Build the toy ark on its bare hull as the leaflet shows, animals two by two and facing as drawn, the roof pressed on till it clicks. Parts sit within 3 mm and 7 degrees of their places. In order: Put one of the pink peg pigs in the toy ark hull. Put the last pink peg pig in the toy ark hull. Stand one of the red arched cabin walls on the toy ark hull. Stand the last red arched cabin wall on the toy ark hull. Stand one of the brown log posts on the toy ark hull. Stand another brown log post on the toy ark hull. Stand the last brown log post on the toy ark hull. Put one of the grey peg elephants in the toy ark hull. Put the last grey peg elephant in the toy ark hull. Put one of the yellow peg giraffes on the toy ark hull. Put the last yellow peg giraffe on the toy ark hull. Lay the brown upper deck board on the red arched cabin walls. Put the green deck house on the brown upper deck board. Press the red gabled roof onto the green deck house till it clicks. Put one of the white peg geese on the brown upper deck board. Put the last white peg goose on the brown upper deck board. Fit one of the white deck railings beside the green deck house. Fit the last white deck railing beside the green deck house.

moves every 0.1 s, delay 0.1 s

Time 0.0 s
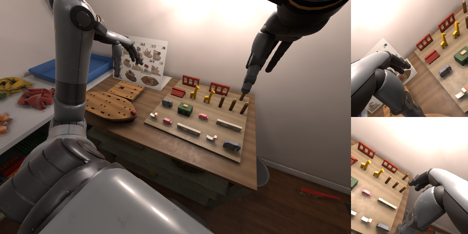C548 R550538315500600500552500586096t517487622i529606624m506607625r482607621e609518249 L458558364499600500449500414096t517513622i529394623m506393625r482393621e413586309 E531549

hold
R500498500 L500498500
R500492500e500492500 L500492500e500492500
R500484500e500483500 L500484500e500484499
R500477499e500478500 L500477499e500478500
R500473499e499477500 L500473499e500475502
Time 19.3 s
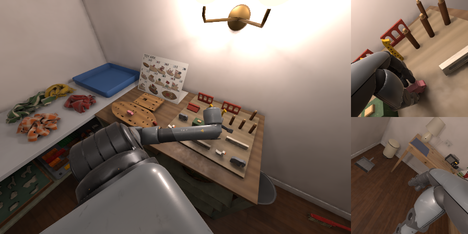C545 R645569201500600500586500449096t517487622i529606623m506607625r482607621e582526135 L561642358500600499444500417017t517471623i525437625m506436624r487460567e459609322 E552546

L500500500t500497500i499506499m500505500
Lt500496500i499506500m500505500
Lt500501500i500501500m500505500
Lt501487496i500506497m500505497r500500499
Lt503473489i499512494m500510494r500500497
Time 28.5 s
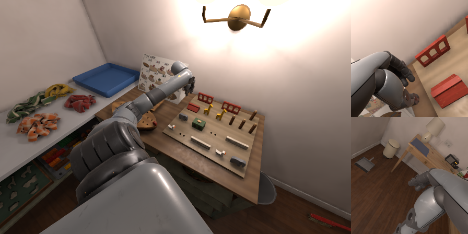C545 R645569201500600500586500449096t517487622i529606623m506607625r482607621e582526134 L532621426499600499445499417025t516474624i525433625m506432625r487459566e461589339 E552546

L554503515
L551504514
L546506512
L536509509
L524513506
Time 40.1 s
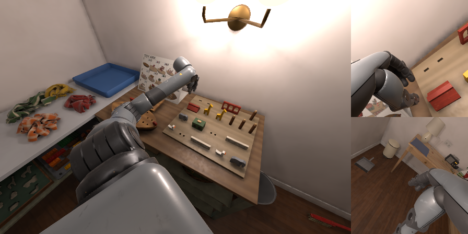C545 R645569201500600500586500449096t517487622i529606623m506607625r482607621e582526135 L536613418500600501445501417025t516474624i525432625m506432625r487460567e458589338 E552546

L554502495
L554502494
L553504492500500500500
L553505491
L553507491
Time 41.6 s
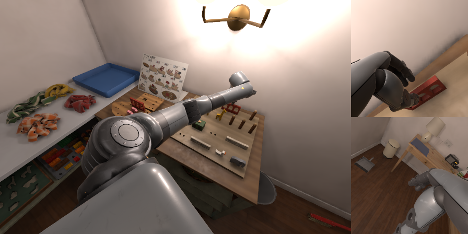C545 R645569201500600500586500449096t517487622i529606623m506607625r482607621e582526135 L600626408500600500444500417025t516474624i525432625m506432625r487460567e515581333 E552546

L501500499
hold
L501501499
L500508500500499500500
L499514500499499500500t500496500i500505500m500503500
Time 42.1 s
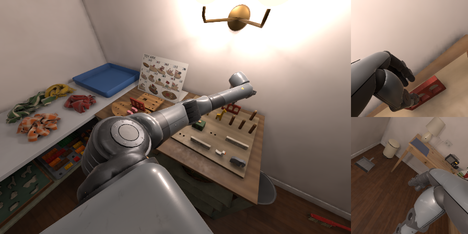C545 R645569201500600500586500449096t517487622i529606623m506607625r482607621e582526135 L601628408500600500445500417025t516474624i525432625m506432625r487460567e515581333 E552546

L500515500t500494500i499506500m500505500
L500512500i499506500m500505500
L500506500t500495500i499507500m500505500
L499502500t500495500i499507500m500505500
Lt500495500i499507499m500505500
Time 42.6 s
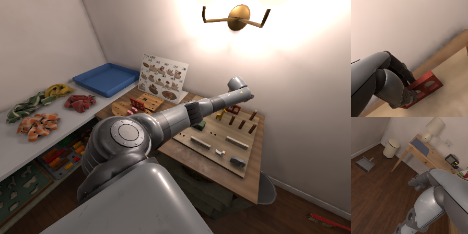C545 R645569201500600500586500449096t517487622i529606623m506607625r482607621e582526135 L601633408500600499445499416010t516467624i525441626m506439625r487460567e517582331 E552546

Lt501500500i500502499m500505500
Lt501497499i500503499m500501500
Lt502482494i499510497m500506497r500500499
Lt504468487i499516494m500512493r500500497
Lt505461481i498521491m500517491
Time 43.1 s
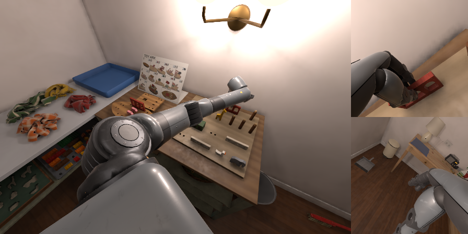C545 R645569201500600500586500449096t517487622i529606623m506607625r482607621e582526135 L601633408500600499445499416006t516466624i524443625m506442625r487460566e517582331 E552546

Lt505463481r500500497
Lt506464482i498522490m500517491r500500497
Lr500500497
L500499500r500500497
hold
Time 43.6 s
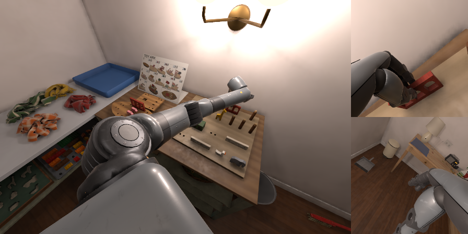C545 R645569201500600500586500449096t517487622i529606623m506607625r482607621e582526135 L601633408500600499445500416005t516465623i524443625m506442625r487460561e517582331 E552546

Lr500499497
hold
hold
L499494500r500499499
L498485501
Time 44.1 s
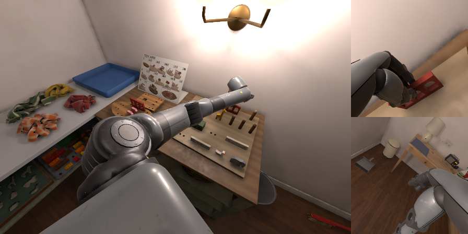C545 R645569201500600500586500449096t517487622i529606623m506607625r482607621e582526135 L601632408500600499445500416005t516465623i524443625m506442625r487459558e516582332 E552546

L491477503
L481471504
L469470508e466504517
L460472511
L455474512
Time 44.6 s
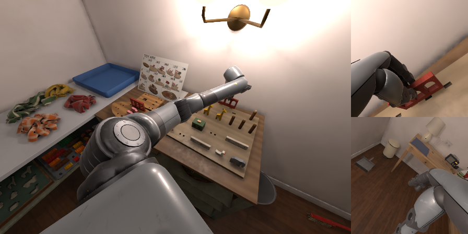C545 R645569201500600500586500449096t517487622i529606623m506607625r482607621e582526135 L588617411500600500445500416005t516465623i524443625m506442625r487458557e502584339 E552546

L453476512
L452477512
L451478511
L451478510499499500500
L450478509
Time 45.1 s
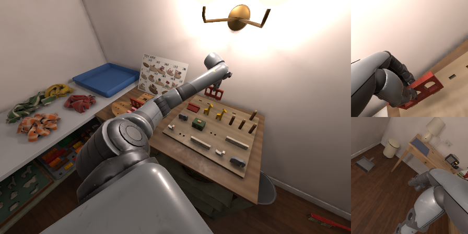C545 R645569201500600500586500449096t517487622i529606623m506607625r482607621e582526135 L562605417500600500445500416005t516465623i524443625m506442625r487458557e481585343 E552546

L449480508
L448484507
L447489505
L446493504
L446496501
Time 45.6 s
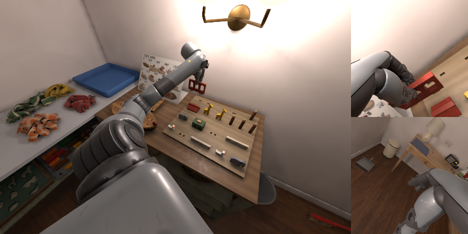C545 R645569201500600500586500449096t517487622i529606623m506607625r482607621e582526135 L533597420500600500445500416005t516465623i524443625m506442625r487458557e460584342 E552546

L445497499
L445498496
L446498493
L446498491
L447498489
